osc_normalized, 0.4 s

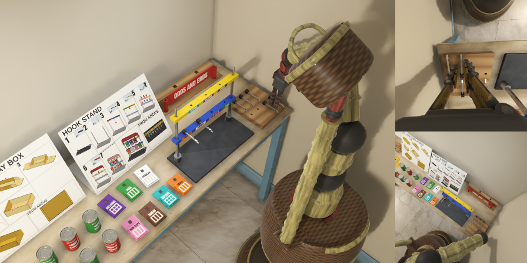R 483 -174 83, 11 2 -99, -24 97 0, 14. Base. Camera -422 840 1481, 52 -35 -78, -54 -84 1

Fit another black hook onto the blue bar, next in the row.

[0.008, 0.009, -0.024, 0.000, 0.000, 0.000, 0.79, 0.000, 0.000, 0.000]
